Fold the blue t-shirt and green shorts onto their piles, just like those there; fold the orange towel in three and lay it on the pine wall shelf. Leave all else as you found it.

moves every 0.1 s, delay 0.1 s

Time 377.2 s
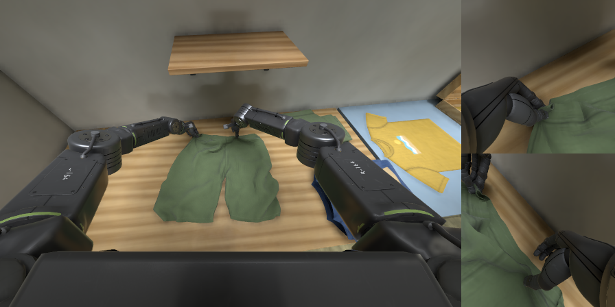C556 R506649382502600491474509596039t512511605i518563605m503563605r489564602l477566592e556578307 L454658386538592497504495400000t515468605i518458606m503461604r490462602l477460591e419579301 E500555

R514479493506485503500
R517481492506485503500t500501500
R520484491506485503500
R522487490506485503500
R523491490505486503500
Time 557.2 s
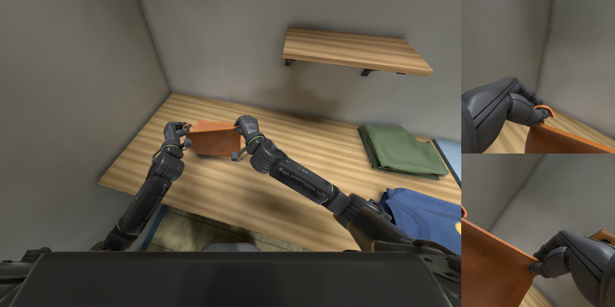C556 R506607352471571564491431572000t513533605i518543606m504540605r490538603l477540591e586611272 L457608353541547579571538441000t516467604i519457606m502460607r489461602l477460592e418624245 E500555

hold
hold
hold
hold
hold
hold
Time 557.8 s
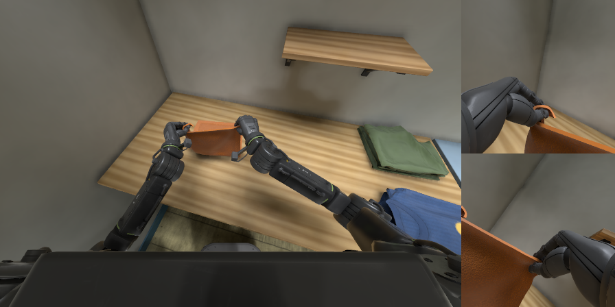C556 R506607352471571564490431572000t513533605i518543606m504540605r490538603l477540591e586611272 L457608353541547579571538441000t516467604i519457606m502460607r489461602l477460592e418624244 E500555

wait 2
R501499500 L500499500 B499500500
R501499502 L500499502 B497500500
R501499504 L500499504 B496500500
R500499505 L500499505 B494500500
R500499508 L500499507 B492500500
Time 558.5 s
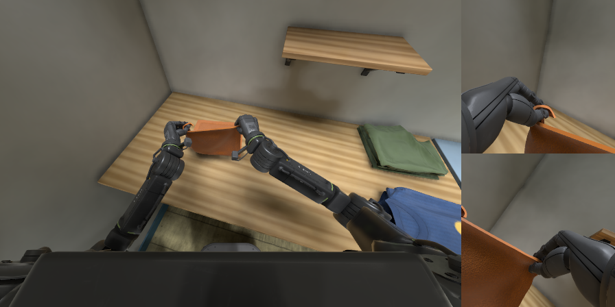C556 R506607354471571564490431572000t513533605i518543606m504540605r490538603l477540591e586611273 L457608354541547579571538441000t516467604i519457606m502460607r489461602l477460592e418624245 E500555

R500499510 L499499509 B491500500
R501499511 L500499511 B490500500
R501499513 L500500513 B488500500
R501499515 L500500515 B487500500
R500498516e497494511 L500499515 B486500500
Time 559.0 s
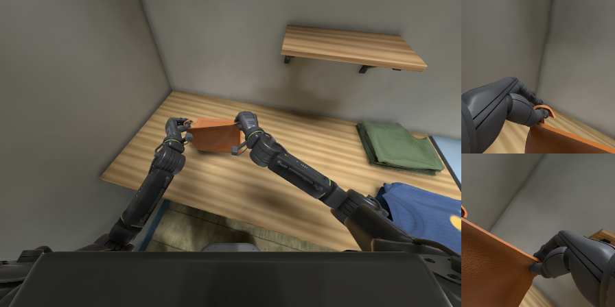C556 R506608358471571564490431572000t513533605i518543606m504540605r490538603l477540591e584610275 L457608358541547579571538441000t516467604i519457606m502460607r489461602l477460592e420624249 E500555

R500499517 L499498517 B485500500
R500499518 L499499518 B484500500
R501499518 L499499519 B484500500
R501499519 L500499519e501495519 B484500500
R501499520 L500499520e501494519 B483500500
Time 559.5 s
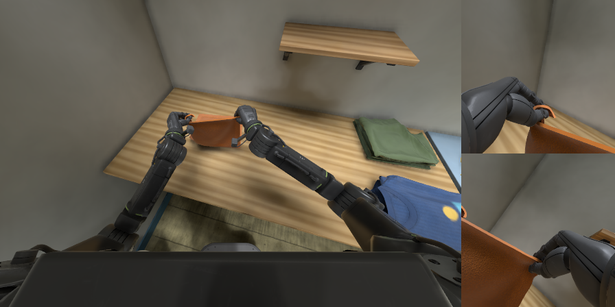C556 R506607366471571564490431572000t513533605i518543606m504540605r490538603l477540591e583608280 L457608367541547579571538441000t516467604i519457606m502460607r489461602l477460592e421623256 E500555

R500499520 L500499520 B483500500
R500499520 L500499519 B483500500
R500499519 L500499519 B484500500
R501499519 L500499519 B484500500
R501499518 L500499518 B485499500
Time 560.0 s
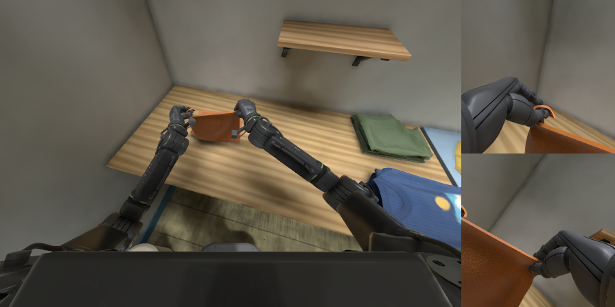C556 R506608375471571564490431572000t513533605i518543606m504540605r490538603l477540591e580606284 L457608375541547579571538441000t516467604i519457606m502460607r489461602l477460592e423621263 E500555

R501499517 L500499517 B485499500
R501499516 L500499516 B486500500
R501498515 L500499515 B487501500
R499499513e495493509 L499499513 B489500500
R499499512 L499499512 B491500500
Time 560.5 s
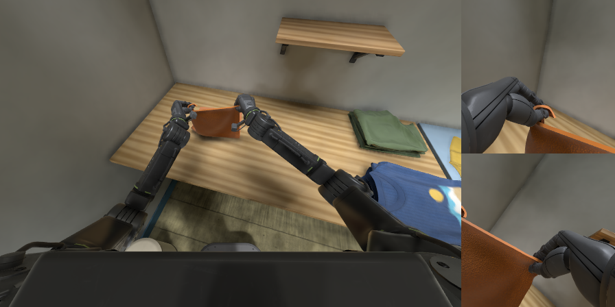C556 R506607383471571564490431572000t513533605i518543606m504540605r490538603l477540591e577604288 L457608383541547579571538441000t516467604i519457606m502460607r489461602l477460592e425619269 E500555

R501499510 L500499510 B492500500
R502500508 L501499508 B493500500
R500499505 L500499505 B495500500
R500499503 L500499503 B496500500
R500499502 L499499502
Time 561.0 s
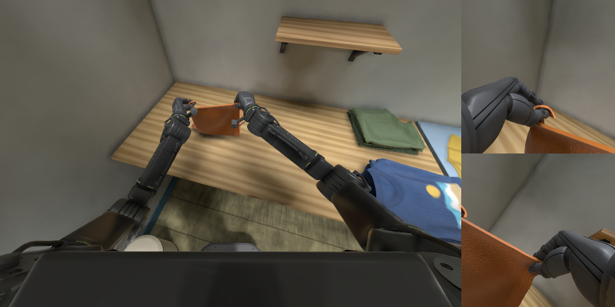C556 R506607387471571564490431572000t513533605i518543606m504540605r490538603l477540591e575602290 L457608387541547579571538441000t516467604i519457606m502460607r489461602l477460592e427618272 E500555

hold
hold
hold
hold
hold
hold
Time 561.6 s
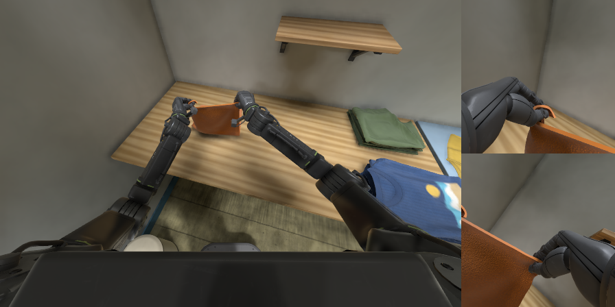C556 R506607387471571564490431572000t513533605i518543606m504540605r490538603l477540591e575602290 L457608387541547579571538441000t516467604i519457606m502460607r489461602l477460592e427617272 E500555

L500499499
hold
R500501498 L500500498
R499505493 L499504494499499499500
R499510488499500499500 L499509489499499498500
R499513484499501499500 L498513485498499497500
R499516482499501499500 L498516483498498497500
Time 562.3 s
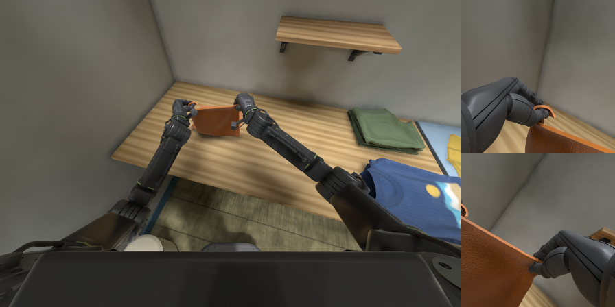C556 R505610385471571564490432572000t513533605i518543606m504540605r490538603l477540591e575603288 L457610385540547579572536441000t516467604i519457606m502460607r489461602l477460592e427618270 E500555

R498519479499501499500 L497517481497498497500
R497521477498501499500 L497519479497498496500
R497523476498501499500 L497521478497498496500
R497524474498501498500 L497521476497498495500
R497525473498501498500e501513483 L497522475496497495500e499508477
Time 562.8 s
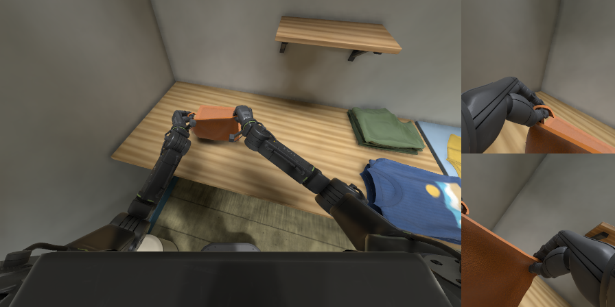C556 R505618376474573563490433574000t513533605i518543606m504540605r490538603l477540591e575609282 L456618378541548578576530442000t516467604i519457606m502460606r489461602l477460592e428622263 E500555

R497526472498501498500e502513482 L497523474496497495500
R497527471498501498500e501513481 L497524473496497495500
R497527470498502498500e500514479 L496524473496497495500
R497527469497502498500 L496524472495497494500
R497527469 L496524472494496494500
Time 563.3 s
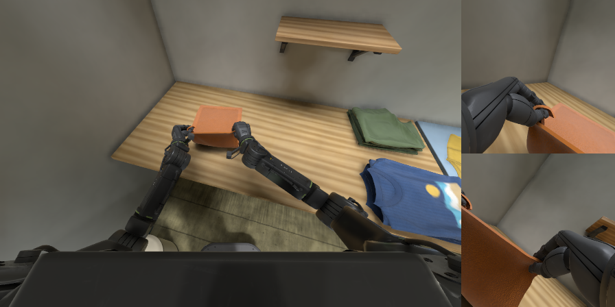C556 R503630365477576561490436576000t513533605i518543606m504540605r490538603l477540591e576615274 L454628367541549577580521444000t516467604i519457606m502460606r489461602l477460592e428625252 E500555

R497527470497502498500 L496523472494495493500
R497526470497502498500 L496522473494495493500
R497524471497502498500 L497521473494495493500
R497523472497502498500 L497520474493495493500
R497522473497502498500 L497519475493495493500e502501480
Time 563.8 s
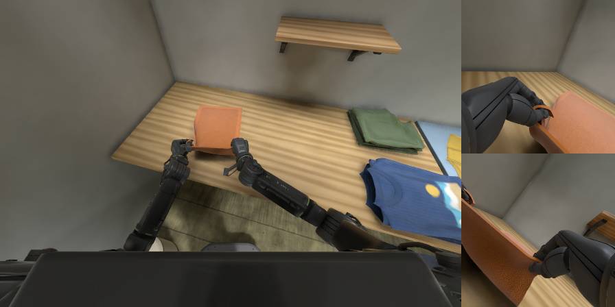C556 R502641353481579558491439579000t513533605i518543606m504540606r490538603l477540591e575620265 L453638356541552575585508448000t516467604i519457606m502460606r489461602l477460592e430628241 E500555

R497522474497502498500 L497518476494495493500
R498520475e499506485 L497517477494495494500
R498518477498501499500e500505487 L497516479495496494500
R499516479498501499500 L497514481495496495500
R499515481498502499500 L497513482495497495500
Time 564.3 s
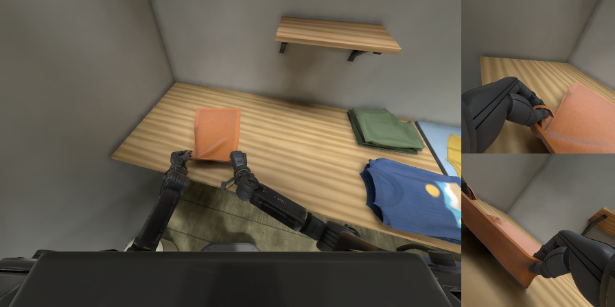C556 R501650343484581556491442581000t513533605i518543606m504540606r490538603l477540591e574623258 L451645346541554573588495454000t516467604i519457606m502460606r489461602l477460592e431628232 E500555

R498513483498501498500 L498510484496497496500
R498511485 L498508486497497497500
R499506490499501499500 L499505491498498498500
hold
hold
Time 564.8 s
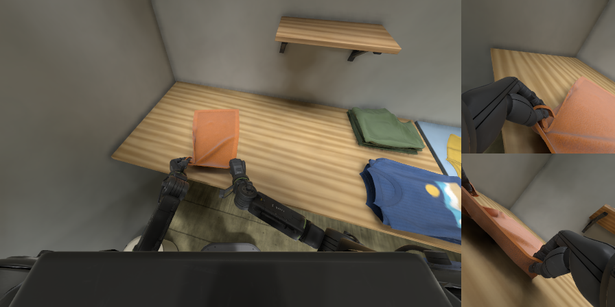C556 R501654337486583555491444583000t513533605i518543606m504540606r490538603l477540591e573625253 L450649341541556572590489458000t516467604i519457606m502460606r489461602l477460592e432628227 E500555

hold
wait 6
L500498499498498497500
L499498498496496493500
L498497497494495490500e500500505
L497497497492494488500e495499508
